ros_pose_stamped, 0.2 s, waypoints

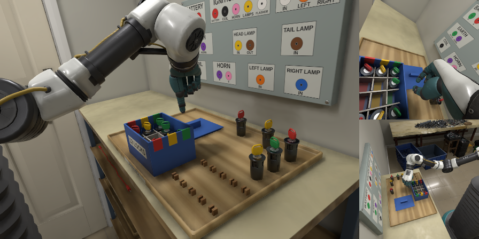R 575 -327 989, 8 9 -99, 59 80 12, 2, tips 15 34 124, 16 59 125, 6 43 74, -10 40 66, -21 39 60. Base. Camera 242 -777 1163, 54 76 -35, 79 -61 -11
pose: {position: {x: 0.5754, y: -0.3266, z: 0.9891}, orientation: {x: 0.314, y: 0.947, z: 0.058, w: 0.024}}
gripper: {position: 0.0020}
thumb: {thumb_x: 0.0154, thumb_y: 0.0345, thumb_z: 0.1244}
index: {index_x: 0.0156, index_y: 0.0595, index_z: 0.1254}
middle: {middle_x: 0.0063, middle_y: 0.0435, middle_z: 0.0738}
ring: {ring_x: -0.0101, ring_y: 0.0402, ring_z: 0.0661}
little: {little_x: -0.0210, little_y: 0.0395, little_z: 0.0595}
base: {forward: 0.0000, left: 0.0000, turn_left: 0.000}

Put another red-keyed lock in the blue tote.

pose: {position: {x: 0.5753, y: -0.3267, z: 0.9892}, orientation: {x: 0.314, y: 0.947, z: 0.058, w: 0.024}}
thumb: {thumb_x: 0.0152, thumb_y: 0.0343, thumb_z: 0.1245}
index: {index_x: 0.0158, index_y: 0.0595, index_z: 0.1253}
middle: {middle_x: 0.0062, middle_y: 0.0435, middle_z: 0.0740}
ring: {ring_x: -0.0102, ring_y: 0.0402, ring_z: 0.0659}
little: {little_x: -0.0207, little_y: 0.0395, little_z: 0.0596}
base: {forward: 0.0034, left: -0.0442, turn_left: 0.053}
